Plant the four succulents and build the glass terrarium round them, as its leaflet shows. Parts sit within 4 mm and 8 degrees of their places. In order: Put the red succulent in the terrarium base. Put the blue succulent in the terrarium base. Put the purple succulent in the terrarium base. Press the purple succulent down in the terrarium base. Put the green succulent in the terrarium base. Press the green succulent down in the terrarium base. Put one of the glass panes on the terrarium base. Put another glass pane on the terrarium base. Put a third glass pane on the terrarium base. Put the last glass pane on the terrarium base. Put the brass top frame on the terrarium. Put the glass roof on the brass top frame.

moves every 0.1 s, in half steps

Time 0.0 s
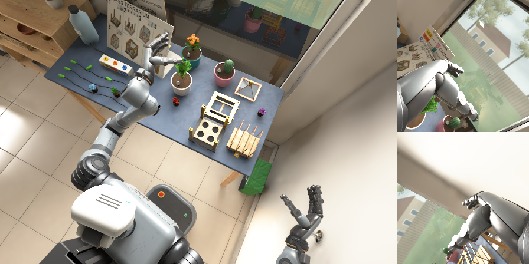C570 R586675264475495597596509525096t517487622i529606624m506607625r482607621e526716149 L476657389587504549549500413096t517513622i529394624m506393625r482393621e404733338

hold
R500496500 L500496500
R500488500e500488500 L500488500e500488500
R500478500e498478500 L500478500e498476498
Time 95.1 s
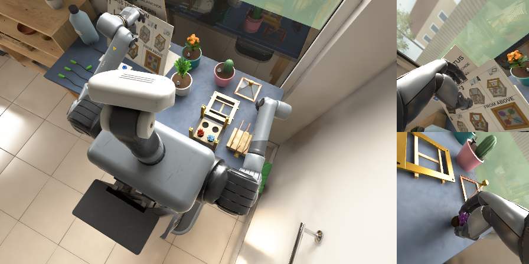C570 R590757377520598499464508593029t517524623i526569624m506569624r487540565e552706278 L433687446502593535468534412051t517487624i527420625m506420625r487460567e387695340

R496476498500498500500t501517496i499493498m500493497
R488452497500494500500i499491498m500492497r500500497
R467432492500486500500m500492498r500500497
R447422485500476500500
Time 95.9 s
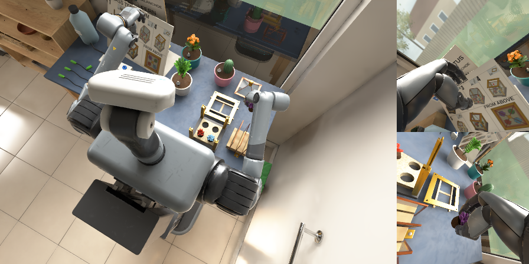C570 R568730371520598506434508574025t516525623i525567624m506568624r487540559e552707272 L433687446502593535468534412051t517487624i527420625m506420625r487460567e387695340

R412434476498458502500
R412434474498458502500
R410434474498458500500r500501499
R408440474500456500500e513492515
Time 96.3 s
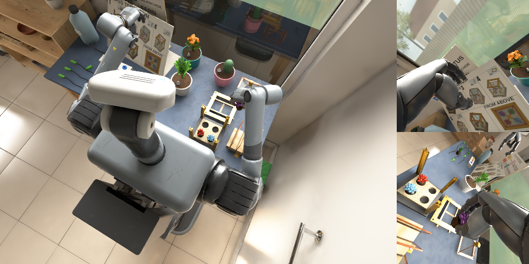C570 R548716366517598512414509551026t516525623i525567624m506568624r487542558e553706273 L433687446502593535468534412051t517487624i527420625m506420625r487460567e387695340

R402456474498452502500e525486510
R396474471498450502500e539480507
R394498469498450502500e524488504
R398518469498452502500
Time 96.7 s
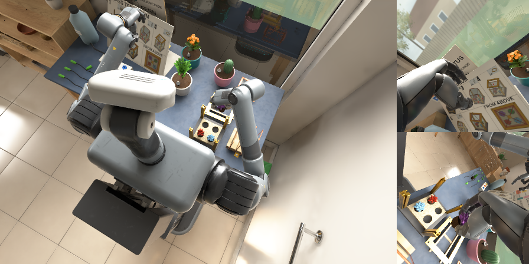C570 R526712360512598517402509517026t516525623i525567624m506568624r487542557e558704274 L433687446502593535468534412051t517487624i527420625m506420625r487460567e387695340

R410538474498456502500
R427550481500466502500
R455550487500480502500
R480542493500490500500
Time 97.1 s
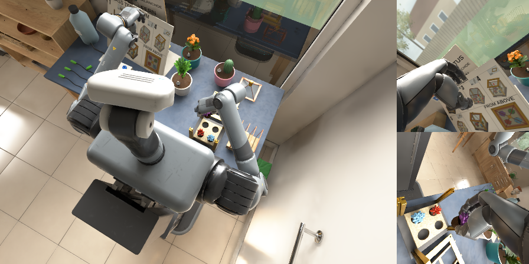C570 R513722356508598519401509496026t516525623i525567624m506568624r487542557e556705274 L433687446502594535468534412051t517487624i527420625m506420625r487460567e387695340

R494526496500496500500
hold
R500500500
hold
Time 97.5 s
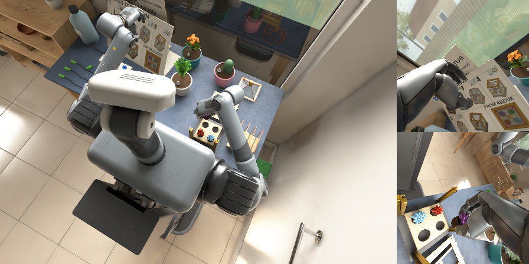C570 R513724356508598519401509494026t516525623i525567624m506568624r487542557e556705273 L433687446502593535468534412051t517487624i527420625m506420625r487460567e387695340

hold
hold
R502516500
R502536500
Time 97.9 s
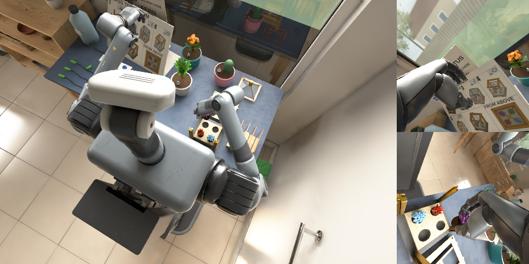C570 R513726356508598519401509494026t516525623i525567624m506568624r487542557e556705272 L433687446502593535468534412051t517487624i527420625m506420625r487460567e387695340

R502554498
R502564498500500502500e491506479
R502570498e487508481
R500570500
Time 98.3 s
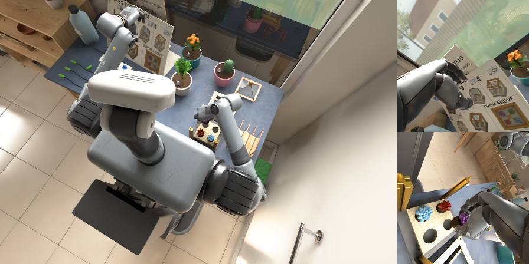C570 R513741356507598518401508494026t516525623i525567624m506568624r487542557e555706268 L433687446502593535468534412051t517487624i527420625m506420625r487460567e387695340

R500566500
R500558498
R500544498
R500528498
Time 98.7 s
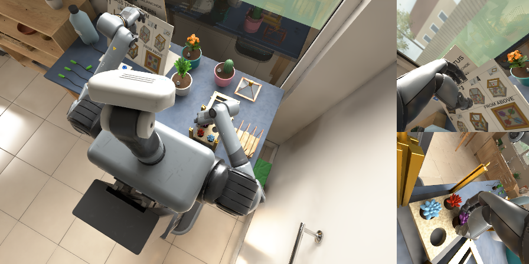C570 R513752356507598518401508494026t516525623i525567624m506568624r487542557e554707267 L433687446502593535468534412051t517487624i527420625m506420625r487460567e387695340

R500512500
hold
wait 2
Rt501507499i500497500m500497499
R502502500t500501500i500500501m500499500
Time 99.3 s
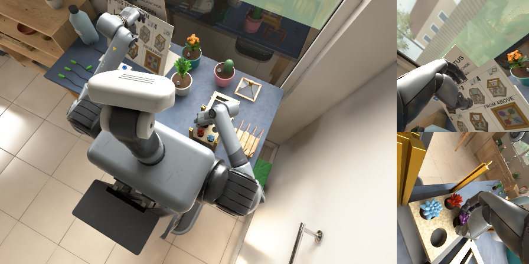C570 R513753356507598519400508494026t516525623i525567624m506567624r487542557e553707267 L433687446502593535468534412051t517487624i527420625m506420625r487460567e387695340

Rt500499500i500501500m500501500
Rt500499500i500502500m500502500
Rt500499500i500503500m500503500
Rt500498500i500504500m500503500
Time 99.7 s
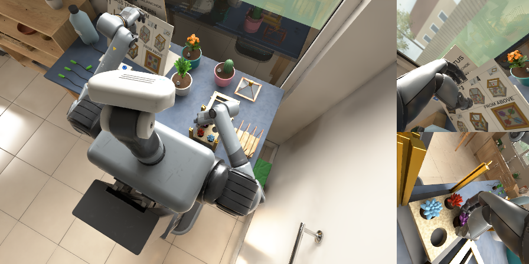C570 R513753356507598519400508494030t516522623i525567624m506569624r487542557e553707267 L433687446502593535468534412051t517487624i527420625m506420625r487460567e387695340

Rt501491500i501512500m500509500r500499503
Rt501490500i501516500m500509500r500499505
Rt501493500i502517501m500508500r500498506
Ri501515501r500499506
